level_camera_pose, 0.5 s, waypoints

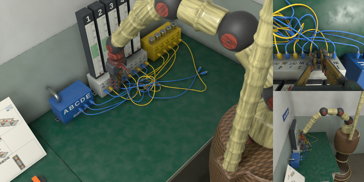R -167 1130 1075, -8 99 9, -70 0 -71, 12. Base. Camera 1186, -5 74 67, 100 6 0
R458782519492599509430500429012 B500500500

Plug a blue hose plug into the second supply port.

R459782519491599509429500429027
